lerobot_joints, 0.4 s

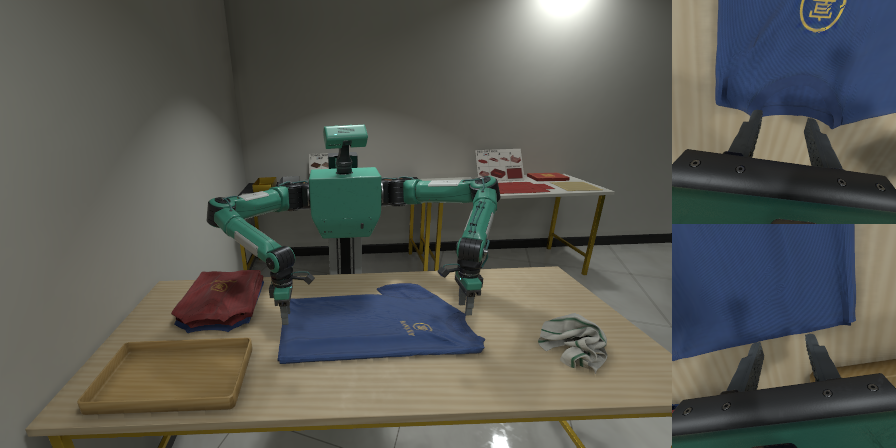R joints 98 38 -108 86 -83 77 -44, 668 -230 102, 1 0 -100, 100 0 1, 50. L joints 107 48 -120 83 103 -73 -59, 667 371 107, 1 1 -100, -100 -1 -1, 50. Torso joints 585. Base. Camera 1685 -63 797, -94 1 -35, 2 100 -3
{"right_j1.pos": 98.4, "right_j2.pos": 37.6, "right_j3.pos": -107.9, "right_j4.pos": 85.6, "right_j5.pos": -82.5, "right_j6.pos": 77.3, "right_j7.pos": -43.7, "right_grip.pos": 45, "left_j1.pos": 106.5, "left_j2.pos": 47.9, "left_j3.pos": -120.1, "left_j4.pos": 83.5, "left_j5.pos": 102.5, "left_j6.pos": -73.4, "left_j7.pos": -58.6, "left_grip.pos": 45, "t1.pos": 585.1, "forward.pos": 0.0, "left.pos": 0.0, "turn_left.pos": 0.0}

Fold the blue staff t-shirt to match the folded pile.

{"right_j1.pos": 100.8, "right_j2.pos": 44.8, "right_j3.pos": -109.1, "right_j4.pos": 102.5, "right_j5.pos": -84.9, "right_j6.pos": 76.8, "right_j7.pos": -34.0, "right_grip.pos": 45, "left_j1.pos": 111.5, "left_j2.pos": 57.1, "left_j3.pos": -123.0, "left_j4.pos": 100.9, "left_j5.pos": 98.3, "left_j6.pos": -73.3, "left_j7.pos": -50.3, "left_grip.pos": 45, "t1.pos": 584.3, "forward.pos": 0.0, "left.pos": -0.1, "turn_left.pos": 0.0}
